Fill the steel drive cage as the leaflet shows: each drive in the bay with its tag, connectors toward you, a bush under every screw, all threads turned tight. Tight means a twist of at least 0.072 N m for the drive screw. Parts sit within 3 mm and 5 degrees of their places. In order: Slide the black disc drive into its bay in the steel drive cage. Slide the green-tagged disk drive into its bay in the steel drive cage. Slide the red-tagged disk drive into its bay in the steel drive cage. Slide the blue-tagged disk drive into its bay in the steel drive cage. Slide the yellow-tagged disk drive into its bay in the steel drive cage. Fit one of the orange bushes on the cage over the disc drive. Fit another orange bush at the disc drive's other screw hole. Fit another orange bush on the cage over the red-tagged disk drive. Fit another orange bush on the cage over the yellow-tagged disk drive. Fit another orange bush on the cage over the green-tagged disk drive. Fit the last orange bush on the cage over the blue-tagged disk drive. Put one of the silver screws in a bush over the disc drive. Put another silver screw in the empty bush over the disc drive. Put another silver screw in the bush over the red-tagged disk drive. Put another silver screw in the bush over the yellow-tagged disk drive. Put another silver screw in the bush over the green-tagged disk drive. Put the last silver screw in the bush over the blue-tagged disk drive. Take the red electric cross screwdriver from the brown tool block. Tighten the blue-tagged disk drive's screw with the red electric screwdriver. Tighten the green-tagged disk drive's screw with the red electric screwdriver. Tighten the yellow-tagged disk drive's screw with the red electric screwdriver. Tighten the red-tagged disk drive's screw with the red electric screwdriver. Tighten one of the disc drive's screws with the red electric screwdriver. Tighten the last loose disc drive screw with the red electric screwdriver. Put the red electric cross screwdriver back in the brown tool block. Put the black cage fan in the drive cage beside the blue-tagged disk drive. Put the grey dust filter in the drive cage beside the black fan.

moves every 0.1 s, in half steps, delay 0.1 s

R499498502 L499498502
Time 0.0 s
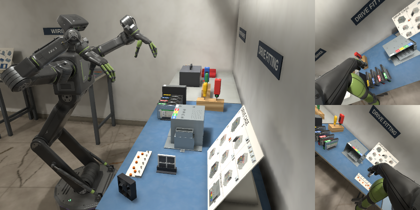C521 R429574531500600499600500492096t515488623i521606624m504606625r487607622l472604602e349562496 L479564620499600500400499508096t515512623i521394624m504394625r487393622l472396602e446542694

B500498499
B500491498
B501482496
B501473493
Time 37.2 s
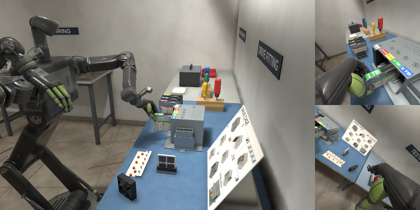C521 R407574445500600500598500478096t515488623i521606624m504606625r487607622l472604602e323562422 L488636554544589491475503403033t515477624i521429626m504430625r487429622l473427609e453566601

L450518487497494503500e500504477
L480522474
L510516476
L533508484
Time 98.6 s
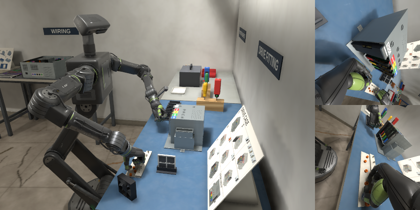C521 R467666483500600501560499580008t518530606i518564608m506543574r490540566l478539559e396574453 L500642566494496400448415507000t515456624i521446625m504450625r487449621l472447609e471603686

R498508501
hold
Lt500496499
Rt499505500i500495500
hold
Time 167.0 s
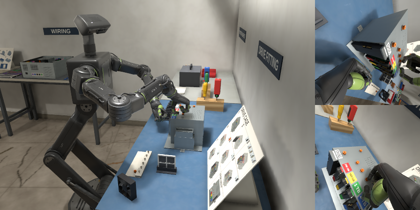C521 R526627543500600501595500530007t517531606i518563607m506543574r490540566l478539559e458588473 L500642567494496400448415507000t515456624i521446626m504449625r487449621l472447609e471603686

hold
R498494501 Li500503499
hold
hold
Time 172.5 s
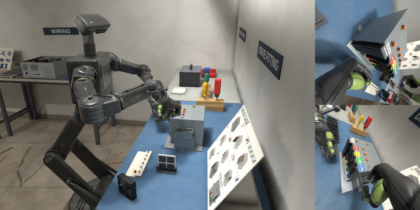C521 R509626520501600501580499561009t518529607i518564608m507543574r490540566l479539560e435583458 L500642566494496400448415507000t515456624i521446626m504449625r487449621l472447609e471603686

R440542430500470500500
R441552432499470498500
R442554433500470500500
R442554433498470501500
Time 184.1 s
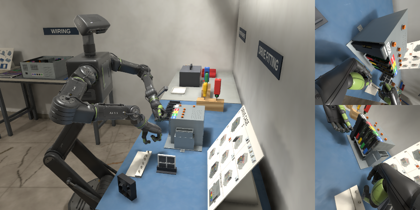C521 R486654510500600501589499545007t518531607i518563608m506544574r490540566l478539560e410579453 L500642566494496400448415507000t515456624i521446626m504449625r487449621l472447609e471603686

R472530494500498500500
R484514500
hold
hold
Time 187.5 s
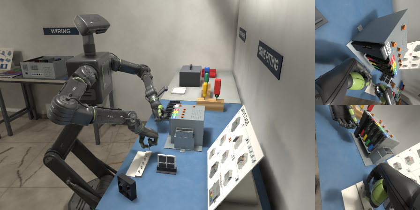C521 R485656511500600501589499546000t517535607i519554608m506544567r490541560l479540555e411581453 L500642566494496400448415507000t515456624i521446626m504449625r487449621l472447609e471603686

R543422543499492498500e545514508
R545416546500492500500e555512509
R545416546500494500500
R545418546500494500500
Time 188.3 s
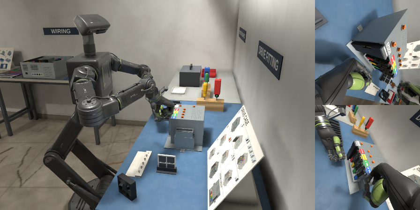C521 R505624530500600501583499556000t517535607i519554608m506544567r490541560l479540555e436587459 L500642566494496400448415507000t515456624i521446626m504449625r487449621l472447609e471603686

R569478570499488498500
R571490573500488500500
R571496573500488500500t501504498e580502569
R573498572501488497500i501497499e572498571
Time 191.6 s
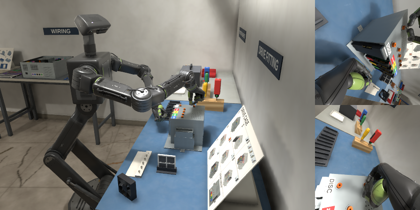C521 R548626571500600501567499574000t517535607i519554608m506545565r490542558l478541553e478591502 L500642567494496400448415507000t515456624i521446626m504449625r487449621l472447609e471603686

Rt500494500i500505500
Rt500497500i499507500m500499504r500500502l500498502
Rm500500506l500499504
Rt500501500m500499507r500499506
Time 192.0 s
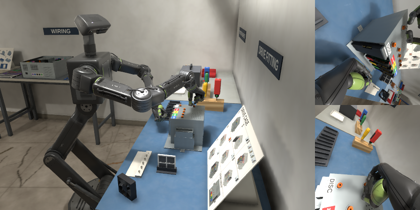C521 R548626571500600501567499574006t517531607i518561608m506544568r490542559l478540554e478591502 L500642567494496400448415507000t515456624i521446626m504449625r487449621l472447609e471603686

R497494499i499502500m500500505l500500502
R496482497m500500502r500499504l500500502
R490468490t500499500m500500502r500500502
R470466469500504500500r500500502l501500502
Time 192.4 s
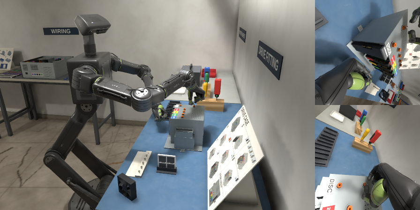C521 R548624571500600501567499574007t517531606i518563608m506544573r490541564l478540557e478591502 L500642567494496400448415507000t515456624i521446626m504449625r487449621l472447609e471603686

R449472448502508499500e470490435
R437478432500510500500
R429478427501510502500l500499501
R428478425501510502500
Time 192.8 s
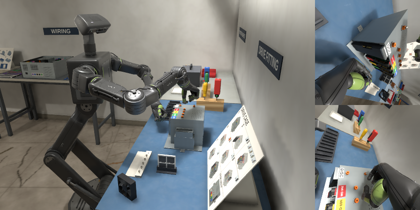C521 R535618557501600501572498569007t517531606i518563608m506543574r490541566l479539559e469588485 L500642567494496400448415507000t515456624i521446626m504449625r487449621l472447609e471603686

R428480425501512502500
R428484425501512502500
R427492426501510502500
R427508428501510502500
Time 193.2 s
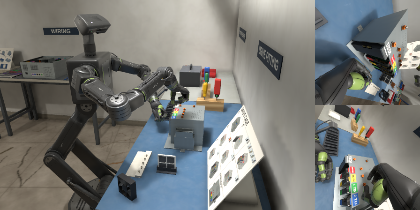C521 R521615543501600502577498563007t517531606i518563608m506543574r490541566l478539559e458587472 L500642567494496400448415507000t515456624i521446626m504449625r487449621l472447609e471603686

R431528430499510503500
R438548435499510503500
R441562441500508500500
R444568446500508500500
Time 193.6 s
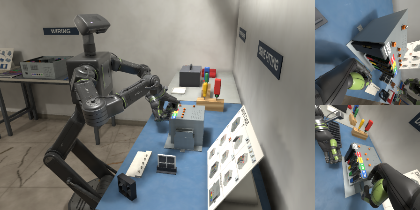C521 R507623528501600502582499557007t517531606i518563608m506543574r490541566l478539559e438587460 L500642567494496400448415507000t515456624i521446626m504449625r487449621l472447609e471603686

R444570446498508501500
R445570448498508501500
R445570448500508500500
R445572448500506500500
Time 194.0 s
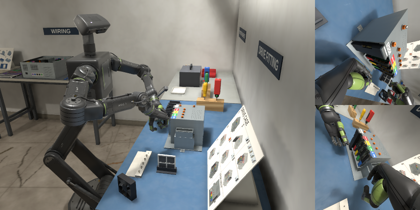C521 R495639516501600501585499552007t517531606i518563608m506543574r490541566l478539559e419583454 L500642566494496400448415507000t515456624i521446626m504449625r487449621l472447609e471603686

R445570448500506500500
R451564451500508500500
R457556457500508500500
R465542469
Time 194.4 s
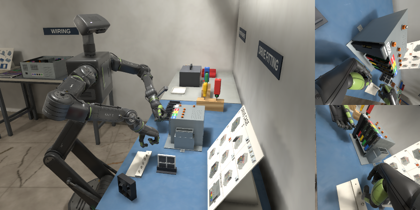C521 R484654504501600502588499547007t517531606i518563608m506543574r490541566l478539559e407576452 L500642566494496400448415507000t515456624i521446626m504449625r487449621l472447609e471603686

R476526481498502501500
R489512492498502501500
R495502498
hold
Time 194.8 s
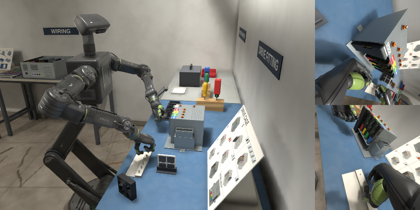C521 R480660501500600501589499546007t517531606i518563608m506543574r490541566l478539559e404574452 L500642566494496400448415507000t515456624i521446626m504449625r487449621l472447609e471603686

hold
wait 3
R502496504
hold
hold
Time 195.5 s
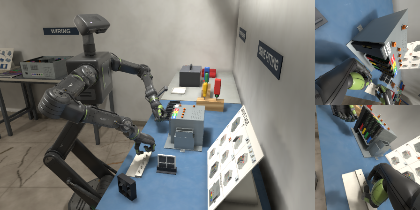C521 R480659501500600501589499545007t517531606i518563608m506543574r490541566l478539559e405574452 L500642566494496400448415507000t515456624i521446626m504449625r487449621l472447609e471603686

hold
R502506508
R507514512
R504518512 Lt500496499
R500516504
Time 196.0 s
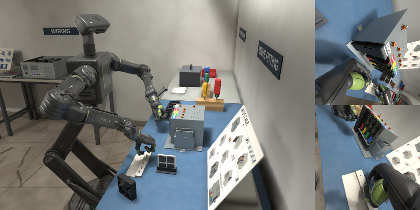C521 R482662502500600501589499545007t517531606i518563608m506543574r490541566l478539559e407577452 L500642566494496400448415507000t515456624i521446626m504449625r487449621l472447609e471603686

hold
R496500502
hold
Rt500505500i501494500
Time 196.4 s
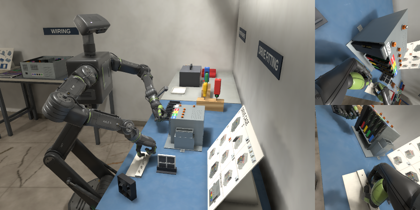C521 R482664502500600501589499545007t517531606i518563608m506543574r490541566l478539559e407577452 L500642566494496400448415507000t515456624i521446626m504449625r487449621l472447609e471603686

hold
Ri501494500
Ri501494500 Lt500497499
Rt500501500i500494500
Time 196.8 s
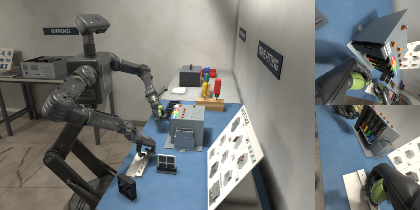C521 R481664502500600501589499545001t517535606i519558608m506543574r490541566l478539559e407577452 L500642566494496400448415507000t515456624i521446626m504449625r487449621l472447609e471603686

Rt500501500i500494499
Rt500499499i500498498
Rt501502498i501497497m500500498r500500498l501501498
Rt501503497m500500497r500500497
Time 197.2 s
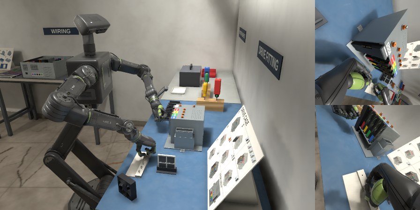C521 R482663502500600501589499545000t517534607i519554609m506543574r490541566l478539559e407577452 L500642566494496400448415507000t515456624i521446626m504449625r487449621l472447609e471603686

Rt501505498i501496498m500500497l501501497
Rt500504498m500500497r500500497
Rt499502499i500497499m500500497r500500497l500500498
Rm500500497l500500498
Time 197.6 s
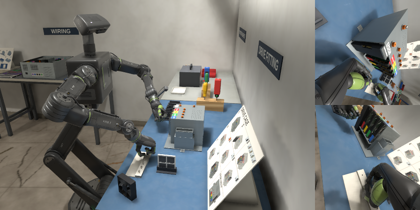C521 R481664502500600501589499545000t518535606i519554608m506543571r490541563l479540556e407577452 L500642566494496400448415507000t515456624i521446626m504449625r487449621l472447609e471603686

R499496503r500501498
R498488501
R499476503
R503470510
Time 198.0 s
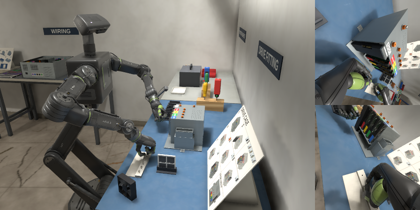C521 R481663502500600501589499545000t517535606i519554609m507543568r490541560l479540555e407577452 L500642566494496400448415507000t515456624i521446626m504449625r487449621l472447609e471603686

R506470520
R513468538
R522462558500498500500
R527454576
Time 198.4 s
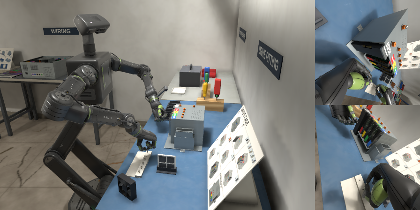C521 R483657506500600501589499545000t517535606i519554609m507543568r490541560l479540554e408577452 L500642566494496400448415507000t515456624i521446626m504449625r487449621l472447609e471603686

R530446586500498500500e559540509
R532444590500496500500e573538513
R534442590
R532444590500498500500
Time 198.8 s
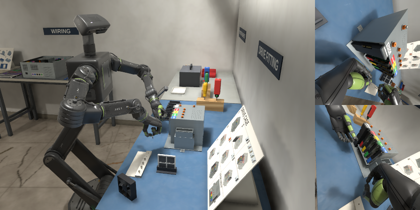C521 R490646524500600501588499547000t517535606i519554609m507543568r490541560l479540554e420585454 L500642566494496400448415507000t515456624i521446626m504449625r487449621l472447609e471603686

R530444590502496499500
R530444590
R531444588500498500500
R533444587500496500500
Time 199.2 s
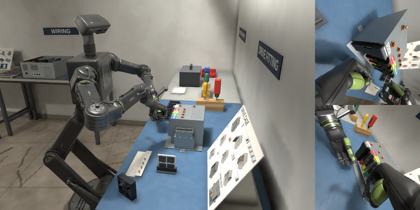C521 R497634543500600502587499549000t517535606i519554609m507543568r490541560l479540554e441593463 L500642566494496400448415507000t515456624i521446626m504449625r487449621l472447609e471603686

R534444589
R541450585500498500500
R551458579500496500500
R570470567e564480570
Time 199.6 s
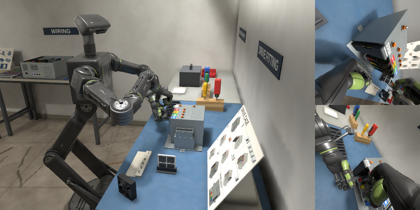C521 R506623562500600502586499551000t517535606i519554609m507543568r490541560l479540554e462594478 L500642567494496400448415507000t515456624i521446626m504449625r487449621l472447609e471603686

R581482554499498498500e552486568
R577492538e537496557
R565502524e523500540
R542512511t501503499i501496498e512504523
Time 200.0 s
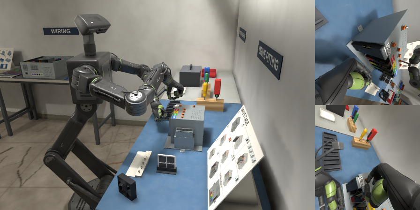C521 R522618574499600501585500553000t517535606i519554609m507543568r490541560l479540554e474591493 L500642567494496400448415507000t515456624i521446626m504449625r487449621l472447609e471603686

R521520505m500501499e503508510
R507516501r500500499l500501499
Rt500503499
Rm500500501l501500500
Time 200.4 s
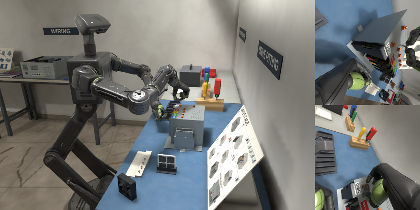C521 R529622576500600501585499553000t518534607i519554609m507544567r490541560l479541554e475592496 L500641567494496400448415507000t515456624i521446626m504449625r487449621l472447609e471603686

Rr500500501l500500501
hold
hold
R496498497
hold
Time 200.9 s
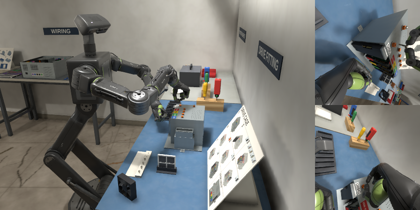C521 R529622576500600502585499553000t518534607i519554608m507544568r490541560l478541555e475592496 L500642567494496400448415507000t515456624i521446626m504449625r487449621l472447609e471603686

R496498497
hold
hold
hold
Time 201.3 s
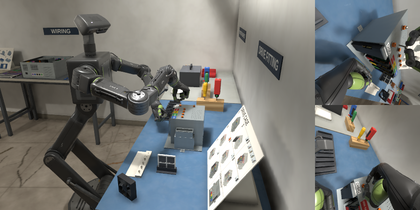C521 R529622576500600502585499553000t518534607i519554608m507544568r490541560l478541555e475592496 L500642567494496400448415507000t515456624i521446626m504449625r487449621l472447609e471603686

R499504498
R498508496
R498506496
hold
hold
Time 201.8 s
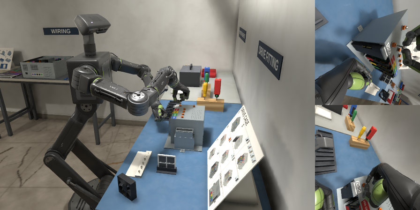C521 R529623575500600502585499553000t518534607i519554608m507544568r490541560l478541555e475593495 L500642567494496400448415507000t515456624i521446626m504449625r487449621l472447609e471603686

R498500501
R498504501
hold
hold
hold
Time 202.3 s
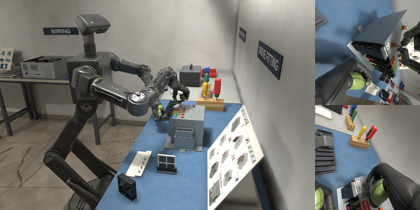C521 R529624575500600502585499553000t518534607i519554608m507544568r490541560l478541555e474593495 L500642567494496400448415507000t515456624i521446626m504449625r487449621l472447609e471603686

R497506499
R497512499500498500500t500503499i500498499
R497510499t500501500i500499500
R497504499500500500500t500499500i500501500
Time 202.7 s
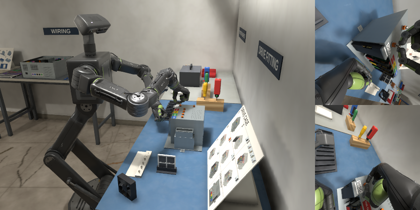C521 R529626576500600502584499554000t518535607i519554609m507544568r490541560l478541555e474594495 L500642567494496400448415507000t515456624i521446626m504449625r487449621l472447609e471603686

Rt500496501i500503500
Rt500494501i500505500
Rt500496500i499508500m500500503r500500502l500500502
R497498499t500500499i499506499m500499505r500498503l501498503
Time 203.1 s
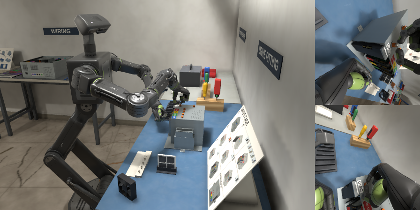C521 R529626576500600502585499553007t518530607i519559609m507544568r490541561l478541555e474594495 L500642567494496400448415507000t515456624i521446626m504449625r487449621l472447609e471603686

Rt500502499i499503499r500498503
R497496499t500501499i499501499m500500503r500499503l500499503
R494482497i500501500l500500502
R485468492t500499500m500500501 Li500502499
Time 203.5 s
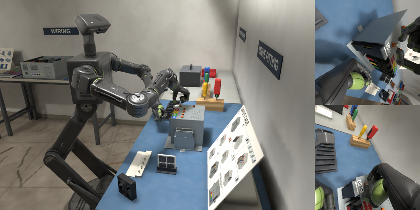C521 R529626575500600502585499553006t518531606i518563608m507543573r490540564l479539558e474594495 L500642567494496400448415507000t515456624i521446626m504449625r487449621l472447609e471603686

R457474482r500500501 Lt500498498
R428488471500502500500m500500501
R412502454
R413510442500502500500
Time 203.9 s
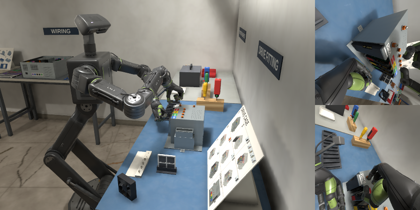C521 R518622571501600502585499553007t517531606i518563608m507543574r490540566l479539559e471593489 L500642567494496400448415507000t515456623i521446625m504450625r487449621l472447609e471603686

R424522429501502502500
R439534419501502502500 Lt500497499i500502499
R452542410500502500500e409494422
R460544408498502501500
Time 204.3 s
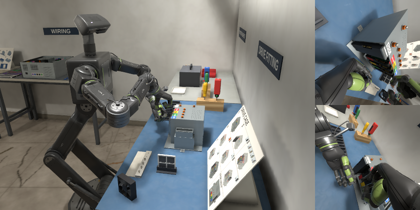C521 R502628554501600502586498551007t517531606i518563608m507544574r490540566l479539559e456595473 L500642567494496400448415507000t515456623i522446625m504450625r487449621l472447609e471603686

R462546407499504503500 Li499502500
R465544408
R465544408500502500500 Lt500496500
R463544409499502498500 Li500503499
